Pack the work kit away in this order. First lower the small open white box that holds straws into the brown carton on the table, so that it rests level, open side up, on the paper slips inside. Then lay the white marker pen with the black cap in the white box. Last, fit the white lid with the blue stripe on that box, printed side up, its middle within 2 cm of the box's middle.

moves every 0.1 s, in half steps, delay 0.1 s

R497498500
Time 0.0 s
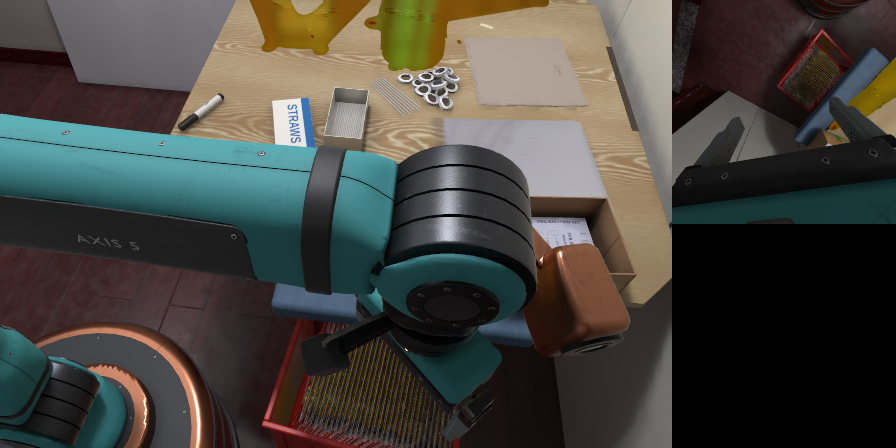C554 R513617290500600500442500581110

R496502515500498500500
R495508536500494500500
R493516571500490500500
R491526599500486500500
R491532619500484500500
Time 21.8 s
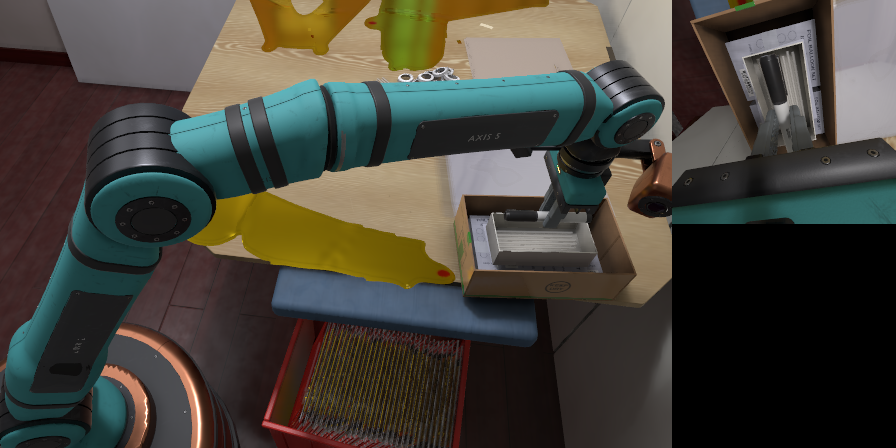C554 R582659368500600500505500600016

hold
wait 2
R496496502
R495496504
hold
hold
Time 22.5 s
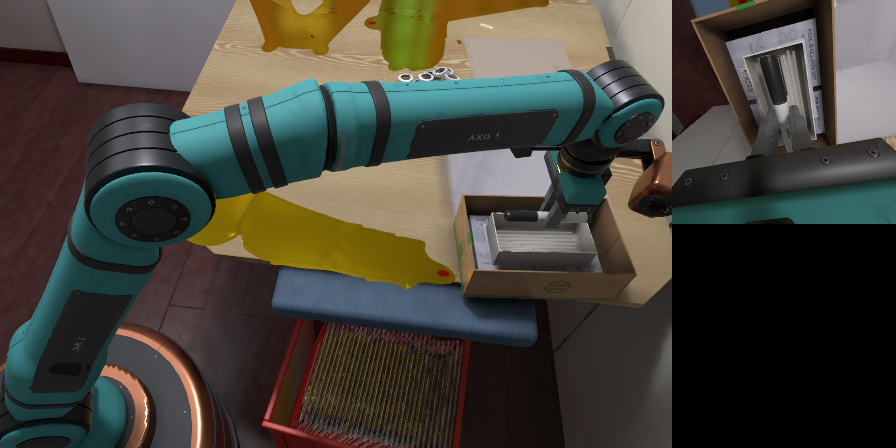C554 R582659368500600500505500600016

hold
R504512501
R509532502
R512556501
R509568502
R504566501
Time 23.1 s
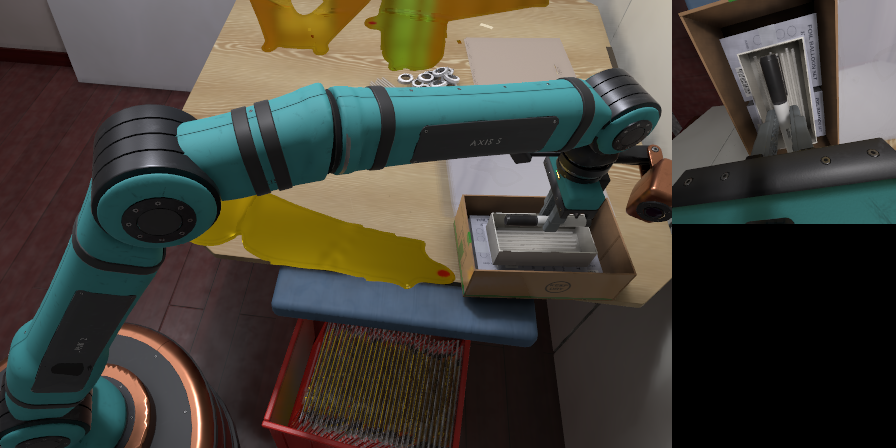C554 R584666368500600500505500600016

R502556501
R498542499
R497530500500500500517
R497518500
hold
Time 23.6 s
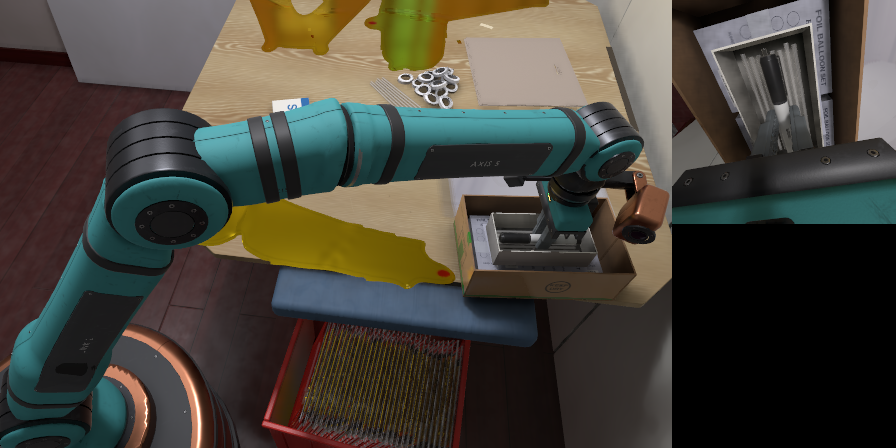C554 R584677368500600500505500600027

hold
hold
hold
R497492500
R497472500
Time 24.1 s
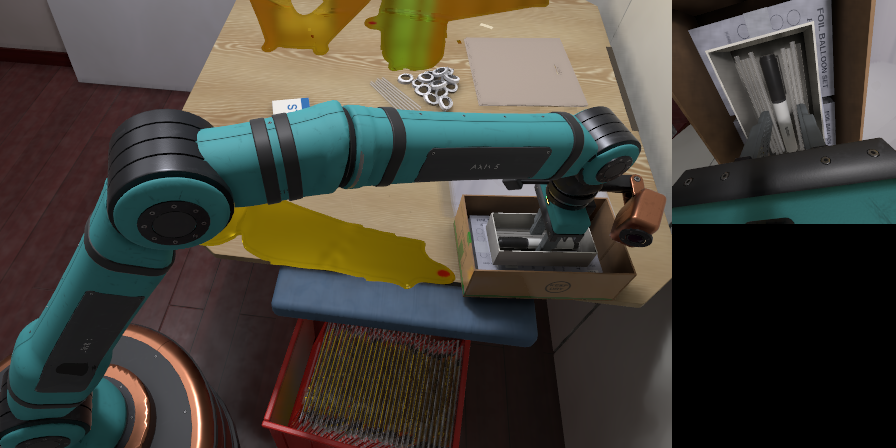C554 R584678369500600500505500600033

R497446500
R489412507501504498500
R478394516500508500508
R451400538500518500500
R426428559498528499506
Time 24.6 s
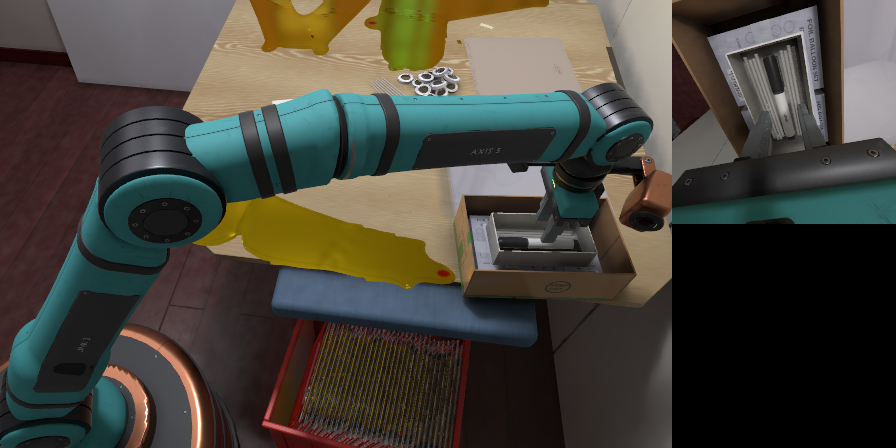C554 R582663370500600500508500600041

R406464579500536500500
R396490586500538500507
R393506589500540500500
R391512588500540500507
R391512588500542500500
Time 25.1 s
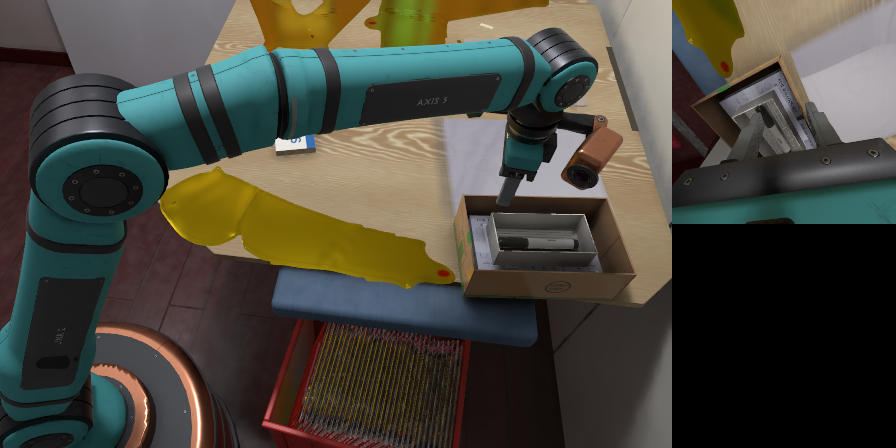C554 R563658387501600500534500594061

R391512588502540501507
R391512588502540501500
R391512588502540501506
R391512588500540500500
R391512588499540502507
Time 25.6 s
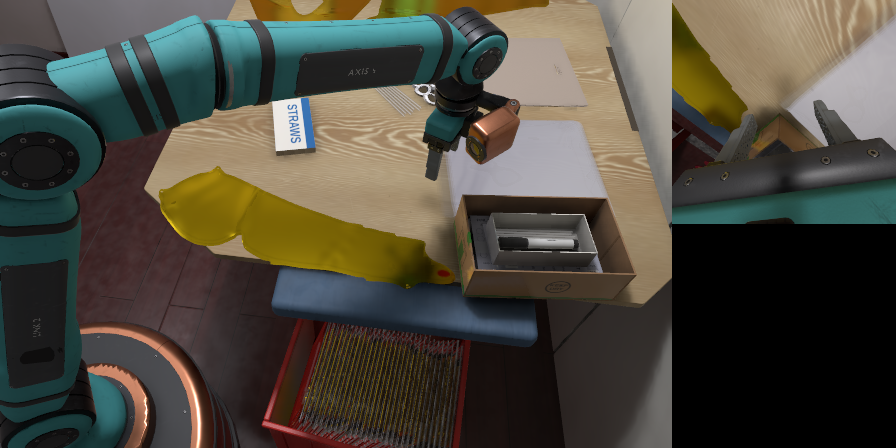C554 R540661406501600500561499579074

R391512588500540503500
R394512588502542501507
R394512588502542501500
R393512586502540501507
R393514586502540501500
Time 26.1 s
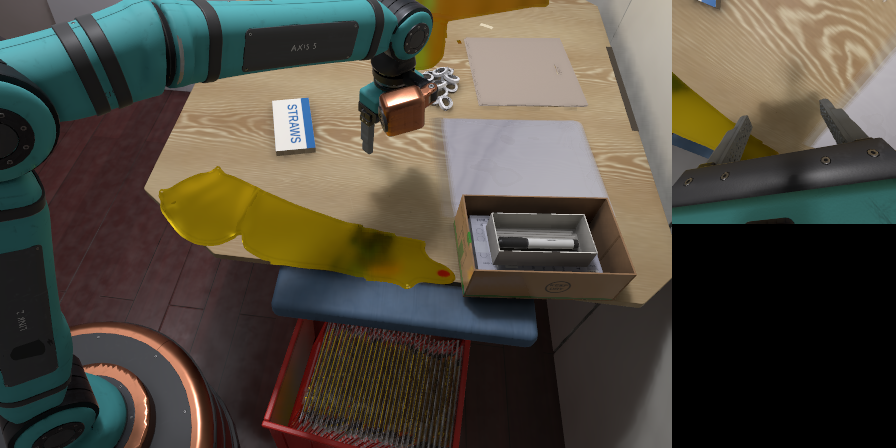C554 R517664425501600500582500557095

R393516586502540501505
R394518588502538501500
R394524588500536503504
R396528586500534503500
R398536583502532501500
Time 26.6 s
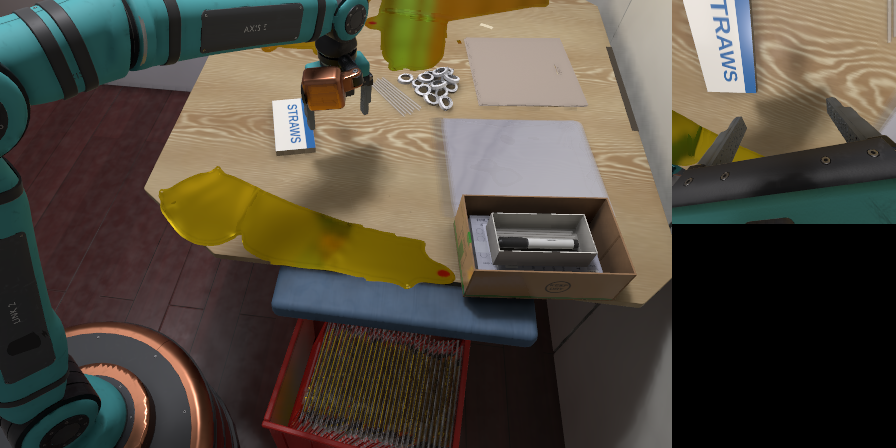C554 R494669444501600500595500531104

R403542579502528501500
R411546573502524501500
R429542559502516501500
R447534542502510501500
R472520524
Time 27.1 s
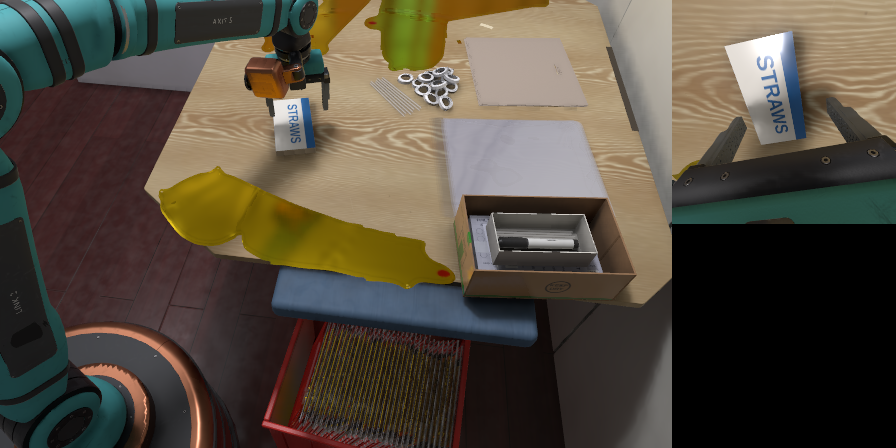C554 R475678459501600500599499512104

hold
R497500500
R500496497500500500500
hold
hold
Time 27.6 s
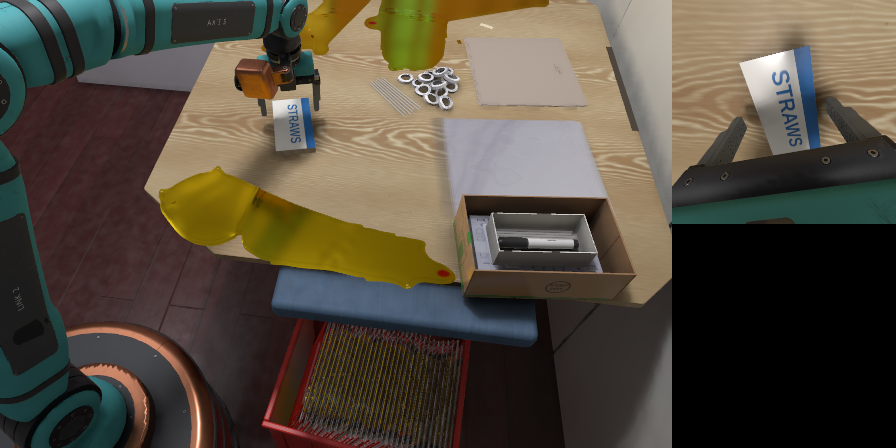C554 R473680462500600500599500511104

R501514486
R504532475500502500496
R505544471
R503542480
R501528488
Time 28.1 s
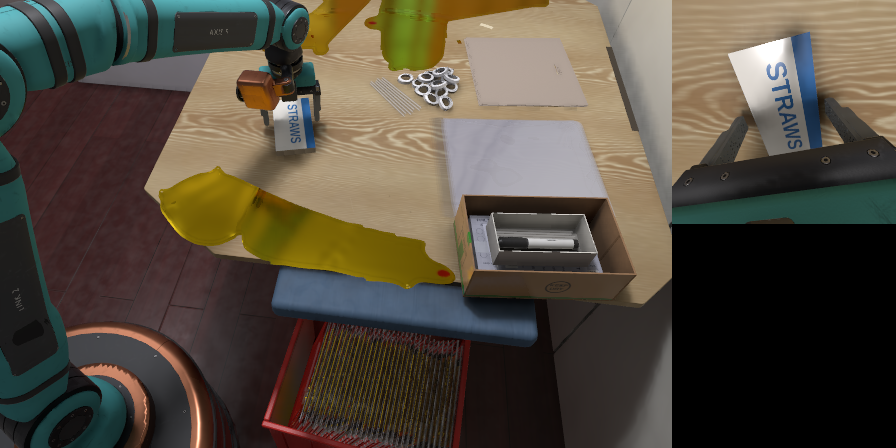C554 R473687458500600500599500510100

hold
R501502496
hold
R500498497
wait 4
R501498496
hold
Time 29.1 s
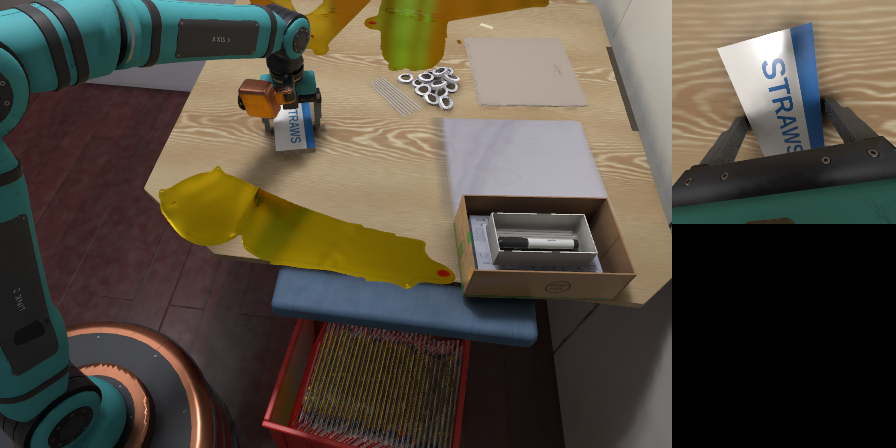C554 R474689457500600500599500510100

hold
hold
R500496497500500500483
hold
hold
R500498497500500500497
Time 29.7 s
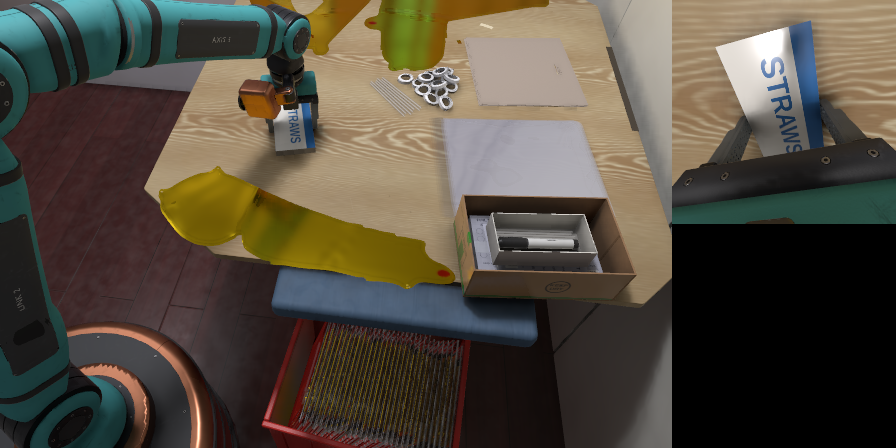C554 R474689457500600500599500510085

R501494498
R502474497
R506448495502498501496
R525422481502490501509
R550412465500482500500
R577426446500472500500
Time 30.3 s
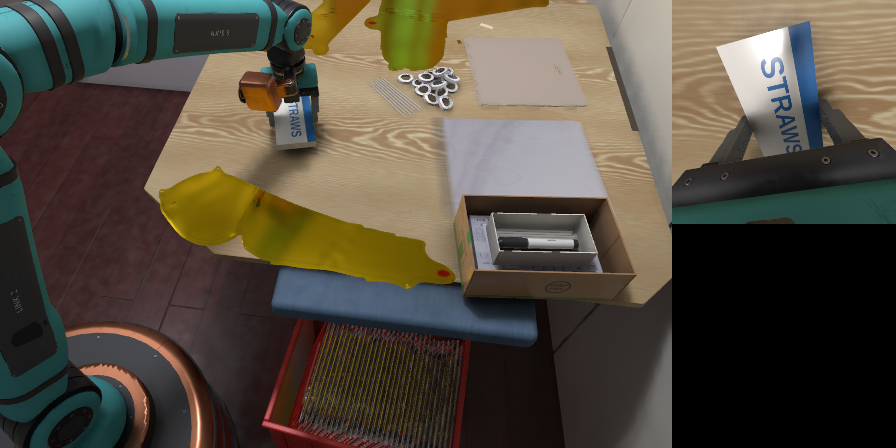C554 R476680456500600500599500514084

R597446436500464500500
R609464428500460500500
R614470424500458497500
R614474421500458497500
R614474421500458497500
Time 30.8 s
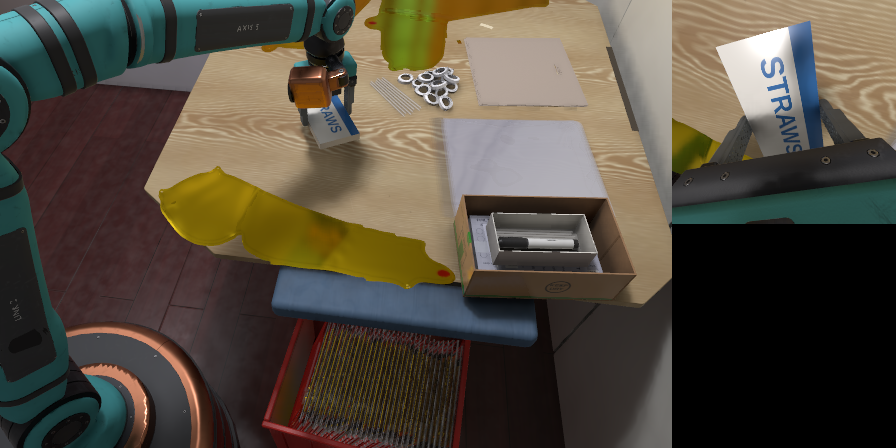C554 R497670442499600500592500540084

R616474423498458499500
R614474424498456499500
R614474424500456497500
R614474424500458497500
R614474424500458497500
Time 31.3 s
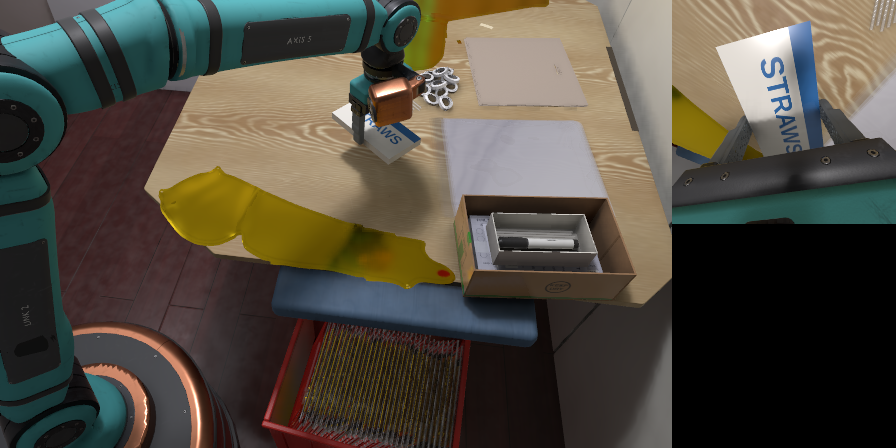C554 R522665426499600500574500567084

R614476424500458497500
R614480424498456499500
R616482423498456499500
R616486425500456500500
R616490425501458498500
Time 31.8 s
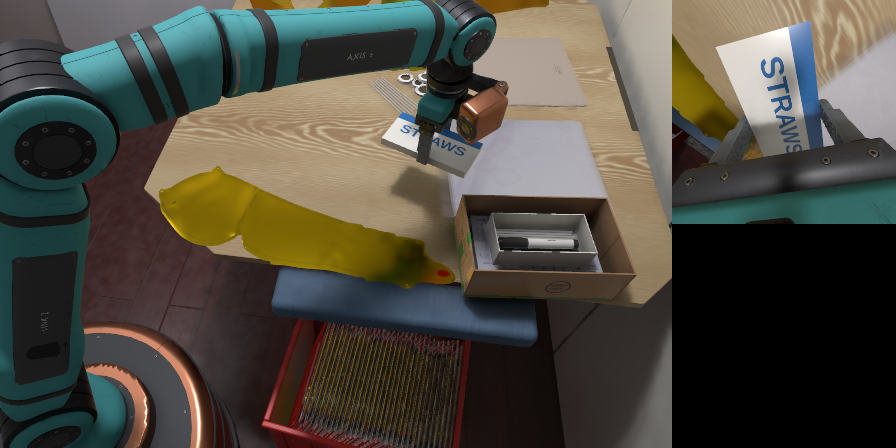C554 R547660409499600500549501587084

R614492424501458498500
R613496423500458497500
R610498426500458497500
R604500431500460497500
R586500445500468497500
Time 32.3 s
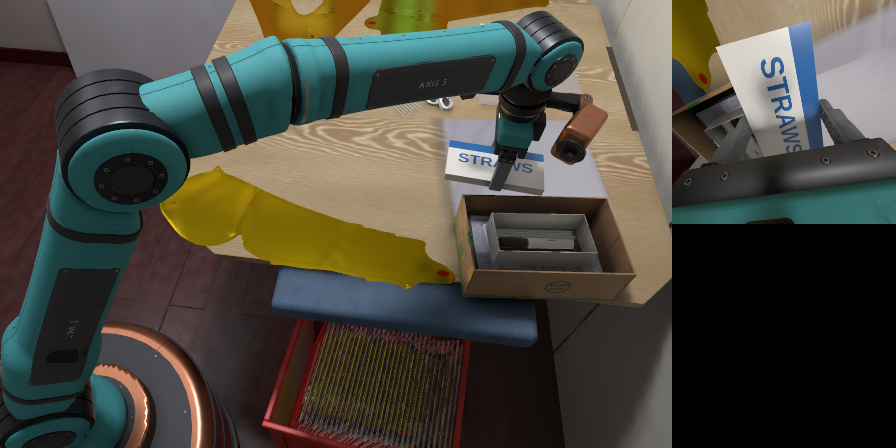C554 R572660393500600500519500598084

R563500458498476499500
R533498477
hold
hold
hold
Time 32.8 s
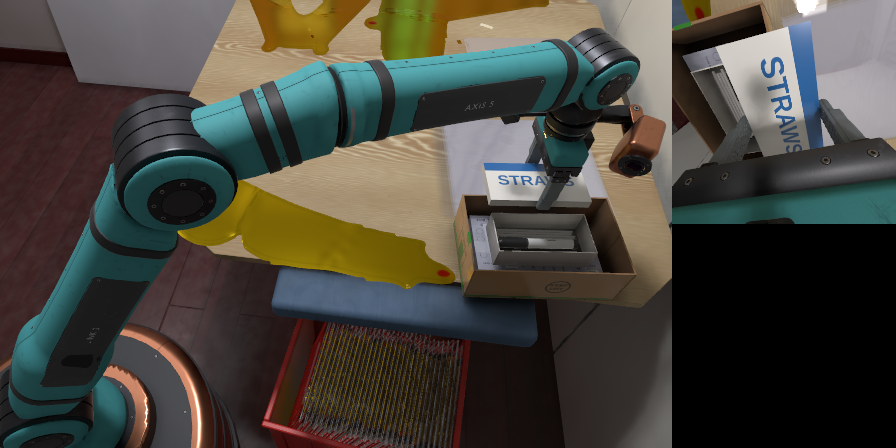C554 R583660386500600500505500600084

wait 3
R498498503
hold
hold
R497496500
hold
hold
R498502476498500499500
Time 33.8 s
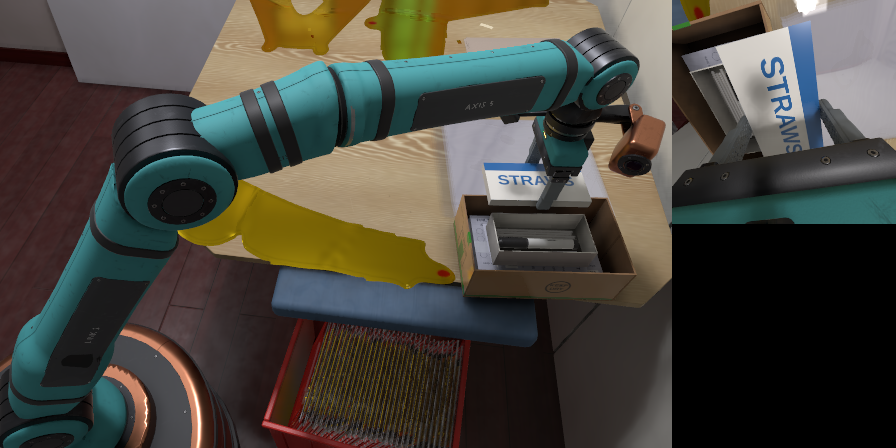C554 R583660387500600500505500600084

R501506450495500496500
R503512424492500494500
R504516417489500494500
R502524428491500495500
R499530449
